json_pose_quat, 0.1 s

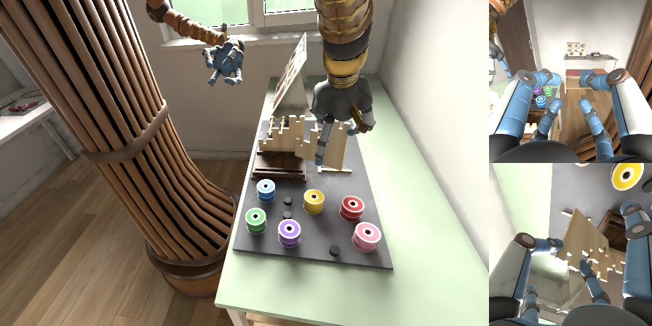R 618 -119 222, 16 36 -92, -85 52 6, 44, tips 0 -33 177, 118 0 177, 1 31 178, -129 0 171. L 243 108 307, -5 -100 0, -71 3 71, 55, tips 0 38 179, 37 0 179, 0 -37 179, -37 0 179. Base. Camera 470 -690 602, -17 73 -66, 99 13 -11
{"right": {"position": [0.618, -0.119, 0.222], "rotation": [0.161, -0.475, 0.856, 0.124], "gripper": 0.044, "thumb": [0.000, -0.033, 0.177], "index": [0.118, 0.000, 0.177], "middle": [0.001, 0.031, 0.178], "ring": [-0.129, 0.000, 0.171]}, "left": {"position": [0.243, 0.108, 0.307], "rotation": [0.659, 0.647, -0.286, 0.255], "gripper": 0.055, "thumb": [0.000, 0.038, 0.179], "index": [0.037, 0.000, 0.179], "middle": [0.000, -0.037, 0.179], "ring": [-0.037, 0.000, 0.179]}, "base": [0.000, 0.000, 0.000]}

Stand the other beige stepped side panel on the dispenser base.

{"right": {"position": [0.588, -0.119, 0.222], "rotation": [0.142, -0.557, 0.805, 0.147], "gripper": 0.029, "thumb": [0.000, -0.027, 0.175], "index": [0.116, 0.000, 0.177], "middle": [-0.001, 0.023, 0.175], "ring": [-0.130, 0.000, 0.171]}, "left": {"gripper": 0.056, "index": [0.038, 0.000, 0.179], "middle": [0.000, -0.038, 0.179], "ring": [-0.038, 0.000, 0.179]}}
